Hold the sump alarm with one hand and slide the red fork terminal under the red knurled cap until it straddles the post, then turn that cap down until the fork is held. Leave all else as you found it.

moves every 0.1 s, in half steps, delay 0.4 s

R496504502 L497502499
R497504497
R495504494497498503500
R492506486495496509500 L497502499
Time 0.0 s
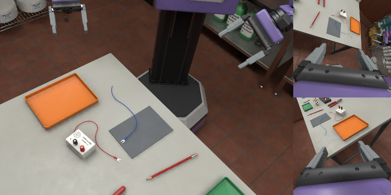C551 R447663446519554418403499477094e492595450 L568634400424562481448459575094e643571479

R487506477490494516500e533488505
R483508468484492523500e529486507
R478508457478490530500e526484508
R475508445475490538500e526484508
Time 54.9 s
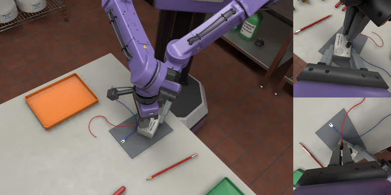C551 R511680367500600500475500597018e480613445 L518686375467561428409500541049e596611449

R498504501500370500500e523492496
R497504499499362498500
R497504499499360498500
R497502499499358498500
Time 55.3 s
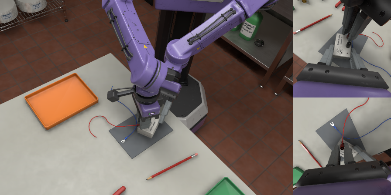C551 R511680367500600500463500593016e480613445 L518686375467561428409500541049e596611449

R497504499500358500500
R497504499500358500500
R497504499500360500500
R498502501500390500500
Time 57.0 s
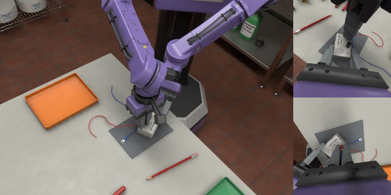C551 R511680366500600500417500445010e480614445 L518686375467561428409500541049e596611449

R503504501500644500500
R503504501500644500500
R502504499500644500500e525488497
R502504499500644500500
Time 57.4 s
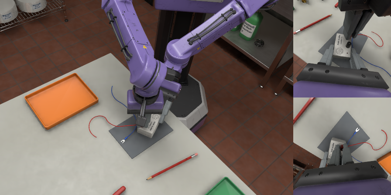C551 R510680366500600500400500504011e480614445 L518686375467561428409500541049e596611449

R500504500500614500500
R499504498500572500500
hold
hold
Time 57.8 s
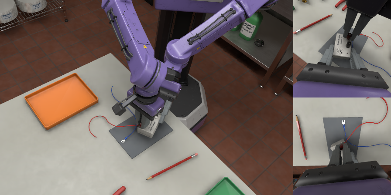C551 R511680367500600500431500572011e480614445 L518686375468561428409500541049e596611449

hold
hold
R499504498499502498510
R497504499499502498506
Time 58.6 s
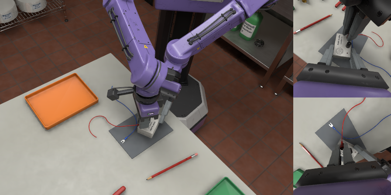C551 R511680367500600500474500597021e481613445 L518686375468561428409500541049e596611449

R487504499500520500500
R475504498500530500500
R464504499500532500500
R463504497500526500500
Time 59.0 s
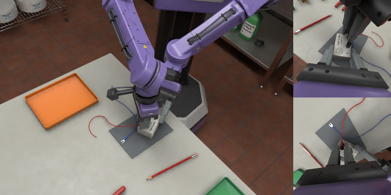C551 R511680367501600500475500597016e480613445 L518686375467561428409500541049e596611449

R468502497
hold
R488504499
hold
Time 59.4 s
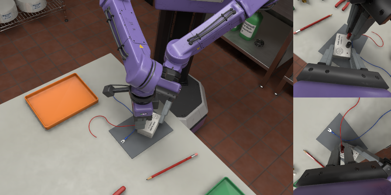C551 R507680366500600500489500599016e479613445 L518686375467561428409500541049e596611449

hold
hold
R497506499502498499496
R497508499502496499500
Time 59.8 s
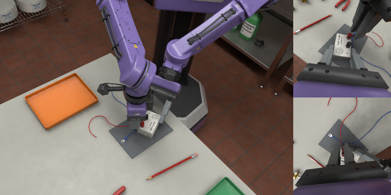C551 R504680366500600500494500600016e477613446 L518686375467561428409500541049e596611449

R497512499500494500500
R497512499500492500500
hold
hold
R497504499
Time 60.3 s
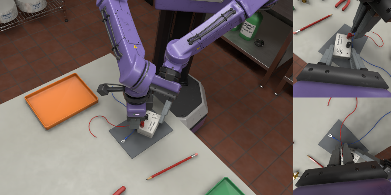C551 R504681366500600500493500600012e478613446 L518686375467561428409500541049e596611449

R497504499500500500488
hold
hold
hold
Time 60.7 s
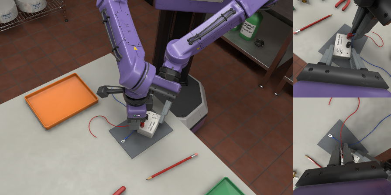C551 R504682366500600500490500599012e478614445 L518686375467561428409500541049e596611449

hold
R495504498
R493504499
hold
hold
R493504499500500500510
R493504499500500500508
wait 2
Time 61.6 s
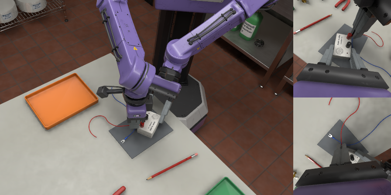C551 R504682366501600500490500599004e478614445 L518686375467561428409500541049e596611449

L496504495500500500521
hold
R497502499 L496504495
R497502499
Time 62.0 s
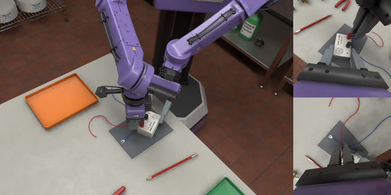C551 R503682366501600500490500600012e477614446 L518686375467561428409500541049e596611449

L497502499
R497498499 L501494506
R497494499 L507484516
R497484499 L516462536
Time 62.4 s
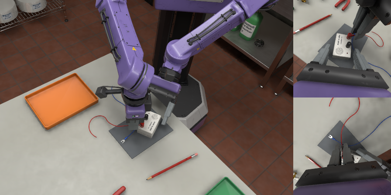C551 R503682366500600500490500599012e477614446 L518686375467561428409500541070e596611449

R498476501 L526444558
R498468501499496503500 L533428573
R499466503501490506500 L535422583
R502468505499478512500 L536422585
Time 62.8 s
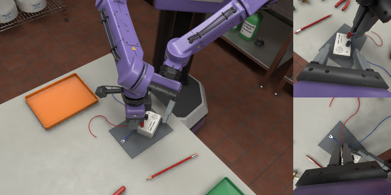C551 R503681366501600500490500599012e477614446 L519684376467561428409500541070e596610449

R509474509497466519508 L536422585e575404545
R514484516495458522500 L536422585
R517492519493454523510 L535422583501500497500
R520502520491452524500 L532430576
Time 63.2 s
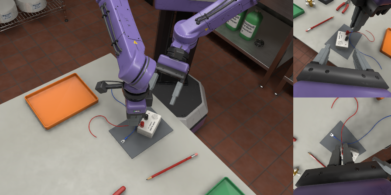C551 R503676366499600500487500599012e478611446 L524673388467561428409500541070e603598452

R520506520491452524510 L526442563
R522508519488452523500 L518460545
R522510519488454521511 L511474528
R523510518487454519500 L505486515
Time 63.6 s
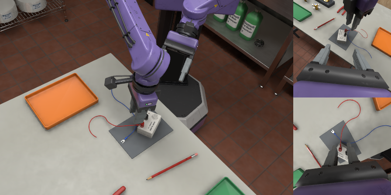C551 R506673368488599495466500594030e478606447 L530661401467561428409500541070e611584459

R523510518485454520510
R525510517484452518500
R525508517481452517508
R527508516481452515500
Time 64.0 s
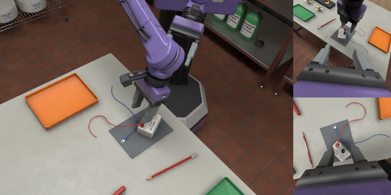C551 R510674371478596485443500582051e477601450 L533654409467561428409500541070e616577464

R525508517480454514500
R524508513482460513500
R518510511484466509500
R511510506490474507500
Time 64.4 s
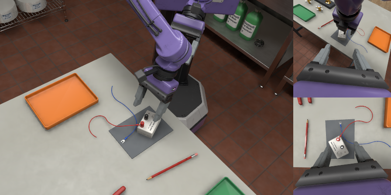C551 R514675374474592470424500565069e475597452 L534653409468562428409500541070e617577465

R506510504493482503500
hold
hold
R497504499
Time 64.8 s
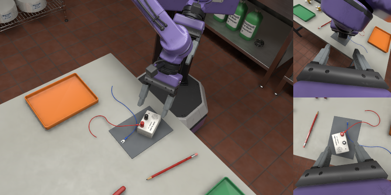C551 R518676376476586455411500546069e473594455 L534653410468562428409500541070e617577465

hold
hold
R495516494
R493530485500500500497
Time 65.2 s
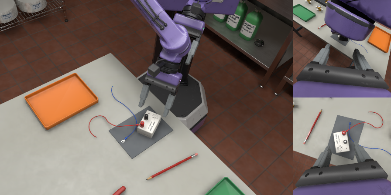C551 R518676376478585452409500541069e472594456 L534653409468562428409500541070e617577465

R489546476
R487552471
R486548473
R488536479
R491522489
hold
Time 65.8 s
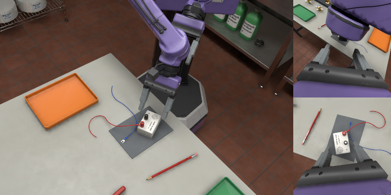C551 R518680375478585452409500541066e473596454 L534653410468562428409500541070e617577465

hold
R497502499500500500469
hold
hold
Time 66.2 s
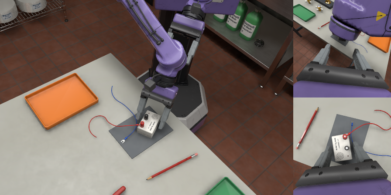C551 R516686371478585452409500541066e474600452 L534653409468562428409500541070e617577465

hold
hold
hold
R498494501
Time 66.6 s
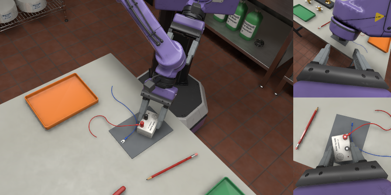C551 R516686371478585452409500541049e474601451 L534653409468562428409500541070e617577465

R498482501498498501500
R495460498497488499500
R486444493500474500500
R465448485500462500500
R444462477500454500500
R430484472500452500500
R422496469500450500500
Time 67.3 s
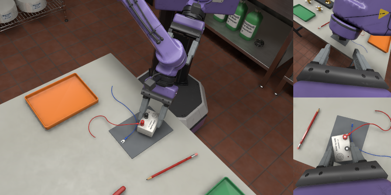C551 R516684371479585451408500540049e473599452 L534654409468562428409500541070e617577465

R422502467500450500500
R420502468499448498500
R420502468499448498500
R419502471499448498500
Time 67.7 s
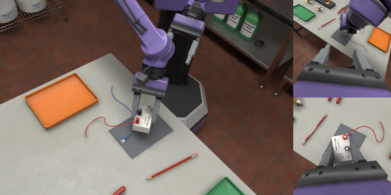C551 R510676368490585448402500518049e463599458 L534653410468562428409500541070e617577465

R419502471498448501500
R419502471498448501500
R421504470498448501500
R421504470500448500500
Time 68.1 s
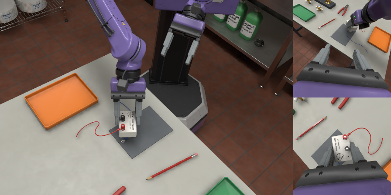C551 R498676363505585447400500491049e453605462 L534653409468562428409500541070e617577465

R421504470500448500500
R419504471500448500500
R419510471498448501500
R423518471498450501500
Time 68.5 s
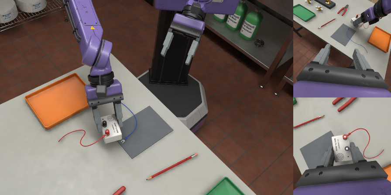C551 R486676359519585451407500464049e447613464 L534653410468562428409500541070e617577465

R443530475498460501500
R463540482498472501500
R481540487498484501500
R491532491
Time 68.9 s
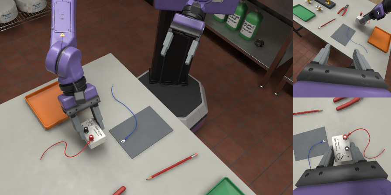C551 R473677354532585458420500440049e449620460 L533653410468562428409500541070e617577465

R494522492
hold
hold
R495504494
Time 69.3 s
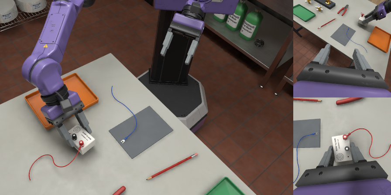C551 R466681352539585464433500426049e457627453 L533653410468562428409500541070e617577465

hold
hold
R493510494
R493518494
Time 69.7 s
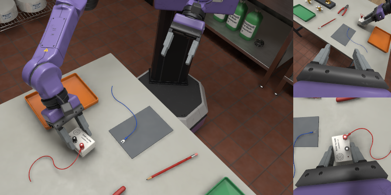C551 R466684352539585464434499425049e458629453 L534653409468562428409500541070e617577465

R495524494502498499500
R495522494502498499515
R497516493
R497510493
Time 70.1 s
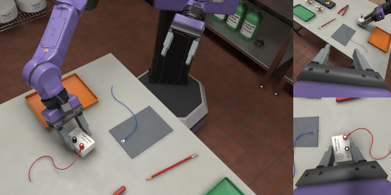C551 R466684352539585464434499425049e458629453 L534653409468562428409500541070e617577465

hold
hold
hold
hold
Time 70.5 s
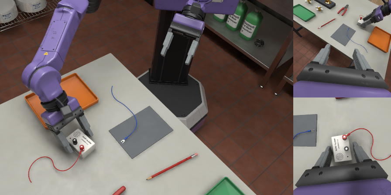C551 R466686352540585465434500425064e459631452 L533653410468562428409500541070e617577465

R488492499
R485474505
R472438515
R463406525
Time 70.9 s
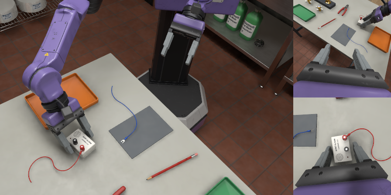C551 R466687352540585465434500425064e459631452 L534653409468562428409500541070e617577465

R456382533
R454374534
R459386530502500499500
R467404524
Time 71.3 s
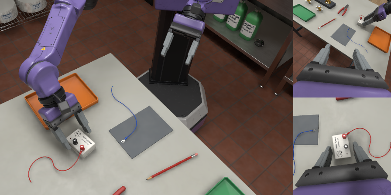C551 R464681353540585465434500425064e457629453 L534654409468562428409500541070e617577465

R474430516
R484454507
R491476500
hold
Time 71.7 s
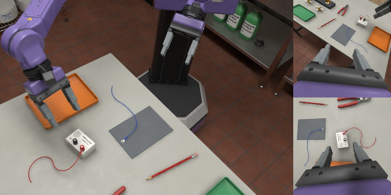C551 R457662359540585465434500425064e450619459 L533653410468562428409500541070e617577465

hold
hold
hold
hold
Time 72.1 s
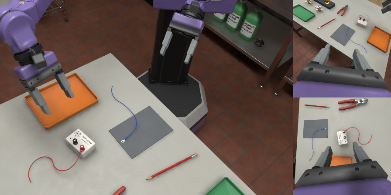C551 R454654362540585465434500425064e450615461 L533653410468562428409501541070e618577465

hold
hold
hold
hold
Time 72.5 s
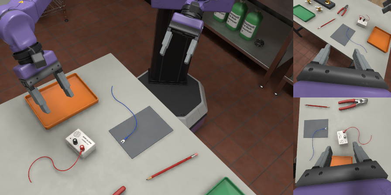C551 R454654362540585465434500425064e451615460 L533653410468562428409501541070e620577464

hold
hold
hold
hold
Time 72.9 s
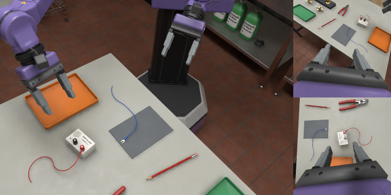C551 R456654361540585466434500425064e452615459 L534653409468562428409500541070e621577464

hold
hold
hold
hold
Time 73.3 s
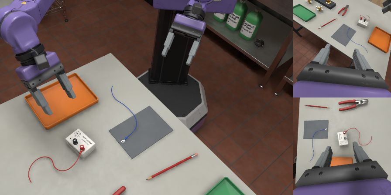C551 R456654361540585466434500425064e451615460 L534653409467562428409500541070e619577465

hold
hold
hold
hold
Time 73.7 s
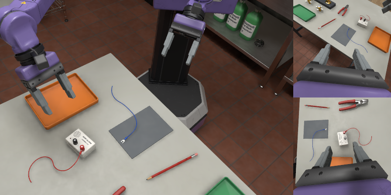C551 R455654361540585465434500425064e450615460 L534653409467562428409500541070e619577465

done
